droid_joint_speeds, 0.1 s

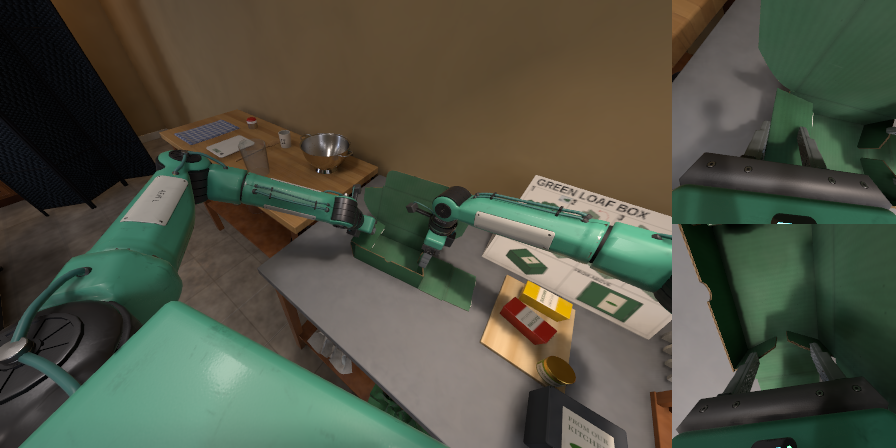R joints 87 19 -105 83 89 -73 -20, 636 -51 81, 1 1 -100, 99 -12 1, 75. L joints 83 43 -107 105 41 -49 80, 666 158 80, 59 -20 -78, -13 -98 15, 41. Torso joints 713. Base. Head 24 45. Camera 130 34 646, 64 29 -71, 41 -91 0

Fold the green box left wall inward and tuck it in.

[0.00, 0.00, 0.00, 0.00, 0.00, 0.00, 0.00, 0.32, 0.00, 0.00, 0.00, 0.00, 0.00, 0.00, 0.00, 0.67, 0.000, 0.000, 0.000, 0.00, 0.00, 0.00]
